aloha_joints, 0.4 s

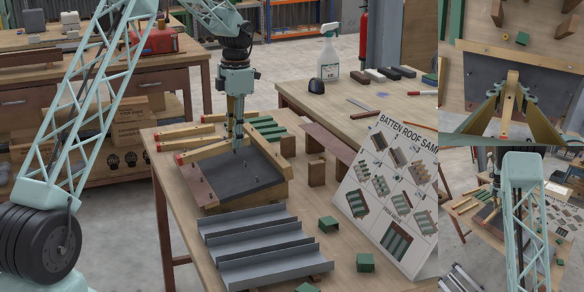R joints 0 42 84 3 56 41, 899 13 131, -2 4 -100, -68 -73 -2, 27. Torso joints 34. Base. Camera -602 -782 816, 80 46 -38, 47 -88 -6
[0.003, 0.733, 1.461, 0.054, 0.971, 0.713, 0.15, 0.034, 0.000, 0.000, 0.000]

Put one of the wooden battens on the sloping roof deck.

[0.063, 0.676, 1.589, 0.004, 0.882, 0.728, 0.09, 0.034, 0.000, 0.000, 0.000]
